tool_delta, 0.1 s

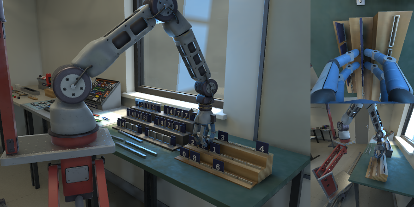R 218 431 1137, 1 100 1, 73 -1 69, 10, tips 18 -14 147, 18 12 146, -18 12 146, -18 -15 146. Base. Camera 516, 0 22 98, 100 0 0

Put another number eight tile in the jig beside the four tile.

R501500503501500500506t500501500i500505502m500505502r500499500 B500500500
